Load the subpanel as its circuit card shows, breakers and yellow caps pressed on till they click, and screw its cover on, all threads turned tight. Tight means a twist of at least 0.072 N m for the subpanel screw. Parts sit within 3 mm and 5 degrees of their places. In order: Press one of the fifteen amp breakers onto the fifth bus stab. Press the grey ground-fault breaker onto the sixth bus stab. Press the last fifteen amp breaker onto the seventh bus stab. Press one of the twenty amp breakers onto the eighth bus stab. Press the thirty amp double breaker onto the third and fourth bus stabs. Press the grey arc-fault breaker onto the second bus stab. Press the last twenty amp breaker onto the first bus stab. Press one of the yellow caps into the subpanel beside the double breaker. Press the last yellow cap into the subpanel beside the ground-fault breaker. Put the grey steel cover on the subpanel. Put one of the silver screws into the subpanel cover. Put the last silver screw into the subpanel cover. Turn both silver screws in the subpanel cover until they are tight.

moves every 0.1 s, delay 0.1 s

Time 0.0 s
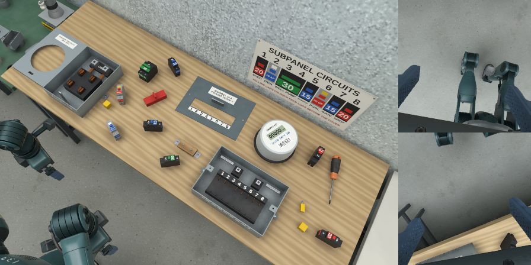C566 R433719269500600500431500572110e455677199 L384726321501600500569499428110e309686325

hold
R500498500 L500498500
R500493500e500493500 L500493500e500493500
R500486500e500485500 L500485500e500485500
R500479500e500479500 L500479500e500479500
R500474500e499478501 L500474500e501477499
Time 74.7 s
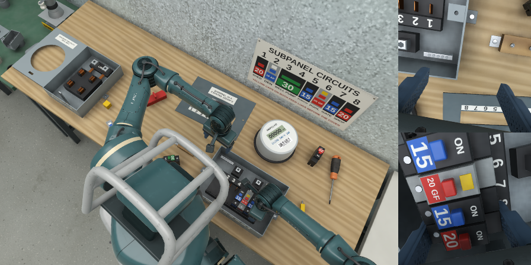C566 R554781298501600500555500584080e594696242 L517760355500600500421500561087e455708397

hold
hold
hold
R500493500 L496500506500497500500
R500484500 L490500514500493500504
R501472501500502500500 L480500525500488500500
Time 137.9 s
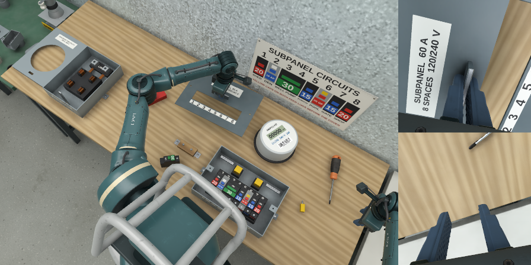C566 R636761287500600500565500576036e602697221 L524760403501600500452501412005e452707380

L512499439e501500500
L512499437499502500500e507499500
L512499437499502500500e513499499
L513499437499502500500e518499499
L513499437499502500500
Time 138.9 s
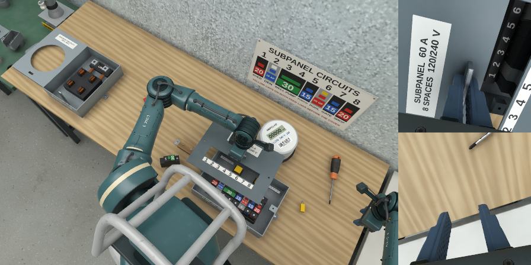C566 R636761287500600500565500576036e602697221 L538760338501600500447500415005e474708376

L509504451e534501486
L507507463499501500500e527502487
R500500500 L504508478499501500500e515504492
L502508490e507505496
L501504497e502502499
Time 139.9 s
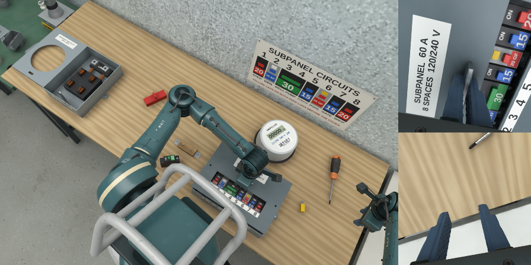C566 R636761287500600500565500576036e602696221 L542765320501600499446500416005e486710371

L499504498
L500507499
L500511499499501501500
L499513500
L499511500500500500500
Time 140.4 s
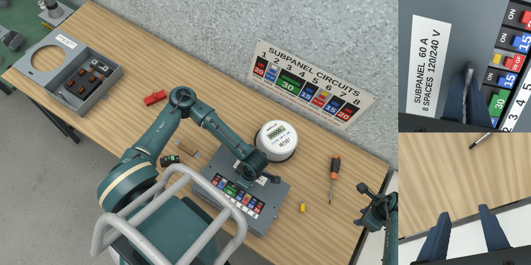C566 R636761287500600500565500576036e602696221 L542770320500600498445499416005e486713370

L499507500
L500503499
hold
hold
hold
L500495500
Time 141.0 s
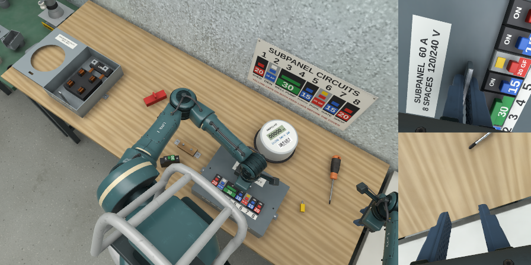C566 R636761287500600500565500576036e602696221 L542772320500600499446500416005e486714370

L500491500
L500485500
L500482500
L500484500
L500488500
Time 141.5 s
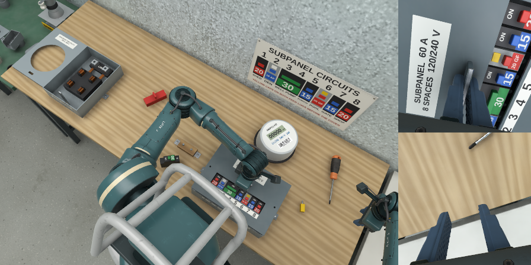C566 R636761287500600500565500576036e602696221 L542766320501600499446499416005e486711370

hold
hold
hold
L500500500
L500501500
L500504500
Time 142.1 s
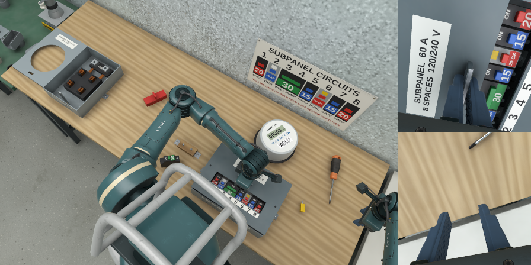C566 R636761287500600500565500576036e602696221 L542765320501600499446499416005e486711371

L500508500
L499512499e500504500
L499513499500500501500e502502499
L500510500
L500506500
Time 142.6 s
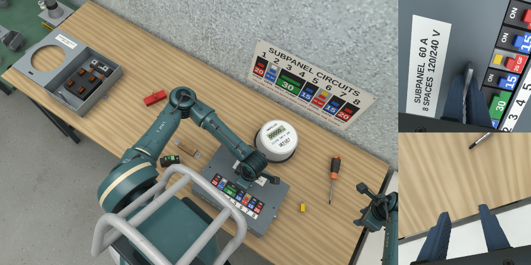C566 R636761287500600500565500576036e602697221 L542771320500600499445499416005e486713370

L500503500
R500500500
hold
hold
L499500500500500501516
hold
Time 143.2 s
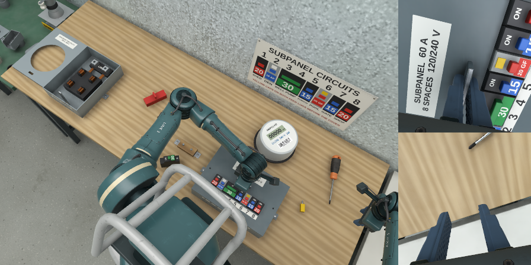C566 R636761287500600500565500576036e602697221 L542772320501600499446500416005e486713370

hold
hold
L500500500500500500500
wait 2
L500493501
L499486502500501500500
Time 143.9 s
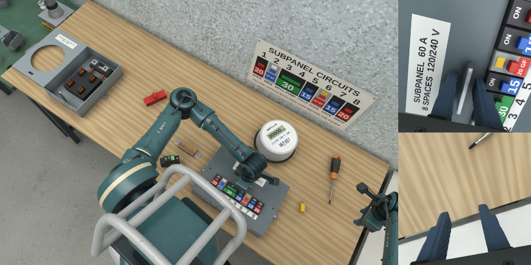C566 R636761287500600500565500576036e602697221 L542772320500600499446499416021e486713370

L493480506500507500500
L484479512500515500497
L473481522500525500500
L464488529500533501500
L457494535500539501500
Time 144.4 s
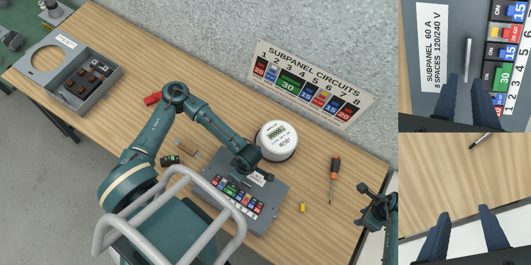C566 R636761287500600500565500576036e602697221 L533762327500600499425500434018e473708376

L453498538500543500500
L452500539499545500500
L453500538500545501500
L453501538500545501500
L455503536500543501500
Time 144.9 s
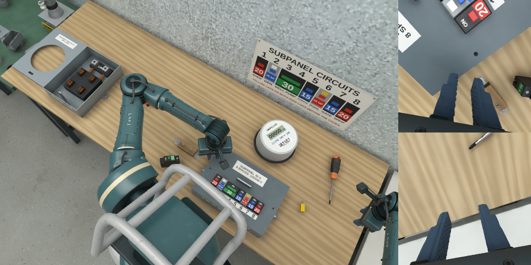C566 R636761287500600500565500576036e602697221 L508761346500600500400500506018e437708379

L463510530500536501500
L472517523500527500500
L483524514500516500500
L491527507500508501500
L497523502e501503500
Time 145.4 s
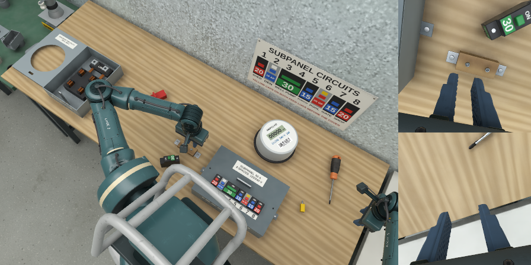C566 R636761287500600500565500576036e602697221 L493770358500600500415500553018e419710373

L500516500500501500500e502499501
L501507500e502500500
hold
hold
hold
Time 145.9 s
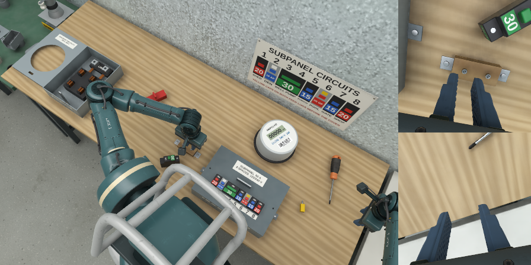C566 R636761287500600500565500576036e602697221 L492775358500600500416500554018e420710373

hold
L500500500
L500503501
L500509501
L501515502500500499500
L501520502
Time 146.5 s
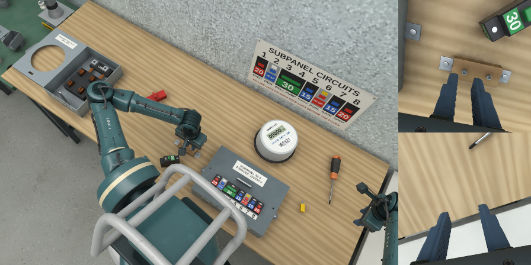C566 R636761287500600500565500576036e602697221 L493779359500600500416500554018e420711373

L501521501
L500519500
L500514500
L500509500
L500505500
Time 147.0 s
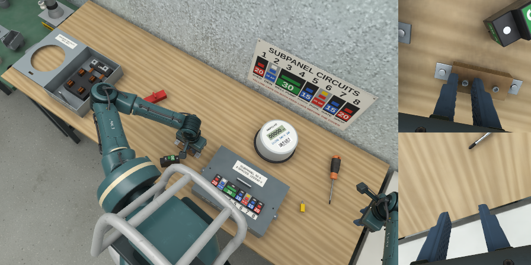C566 R636761287500600500565500576036e602697221 L493787359501600500416501554018e422713374

hold
hold
L500501500500501500482
hold
L500501500500500500500
hold
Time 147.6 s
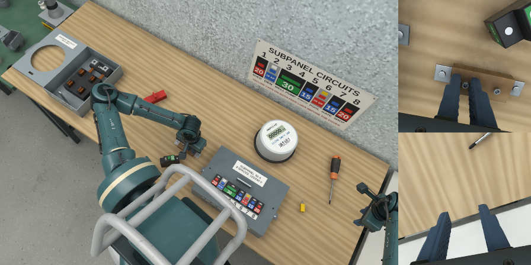C566 R636761287500600500565500576036e602697221 L493788359501600500417501555008e422713374

hold
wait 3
L500493501
L500484501
L500469500
L501457499
